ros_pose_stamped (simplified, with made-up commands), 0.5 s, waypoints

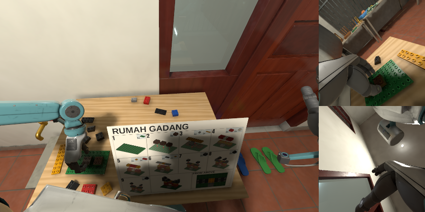R 377 -242 430, 90 21 38, -43 54 72, 96, tips 15 -12 123, 21 106 124, 4 106 125. L 251 340 49, 0 0 -100, 98 21 0, 40, tips 15 -19 124, 21 -74 125, 4 -74 125. Base. Head 10 52. Camera 154 13 584, 61 10 -78, 17 -99 0
right_pose: {position: {x: 0.3767, y: -0.2423, z: 0.4301}, orientation: {x: 0.180, y: 0.527, z: 0.444, w: 0.702}}
right_gripper: {position: 0.0960}
right_thumb: {thumb_x: 0.0150, thumb_y: -0.0119, thumb_z: 0.1231}
right_index: {index_x: 0.0212, index_y: 0.1057, index_z: 0.1242}
right_middle: {middle_x: 0.0041, middle_y: 0.1062, middle_z: 0.1253}
left_pose: {position: {x: 0.2512, y: 0.3396, z: 0.0494}, orientation: {x: -0.628, y: -0.779, z: -0.002, w: 0.001}}
left_gripper: {position: 0.0397}
left_thumb: {thumb_x: 0.0145, thumb_y: -0.0194, thumb_z: 0.1245}
left_index: {index_x: 0.0208, index_y: -0.0737, index_z: 0.1254}
left_middle: {middle_x: 0.0039, middle_y: -0.0744, middle_z: 0.1248}
base: {forward: 0.0000, left: 0.0000, turn_left: 0.000}
head: {pan: 0.166, tilt: 0.899}

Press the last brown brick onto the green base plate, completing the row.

right_pose: {position: {x: 0.3768, y: -0.2421, z: 0.4299}, orientation: {x: 0.180, y: 0.527, z: 0.444, w: 0.702}}
right_index: {index_x: 0.0212, index_y: 0.1056, index_z: 0.1243}
right_middle: {middle_x: 0.0040, middle_y: 0.1061, middle_z: 0.1253}
left_pose: {position: {x: 0.2825, y: 0.2739, z: 0.0994}, orientation: {x: -0.551, y: -0.834, z: -0.001, w: -0.002}}
left_gripper: {position: 0.0464}
left_thumb: {thumb_x: 0.0146, thumb_y: -0.0162, thumb_z: 0.1244}
left_index: {index_x: 0.0208, index_y: -0.0771, index_z: 0.1254}
left_middle: {middle_x: 0.0039, middle_y: -0.0778, middle_z: 0.1248}
base: {forward: -0.0001, left: -0.0002, turn_left: 0.000}
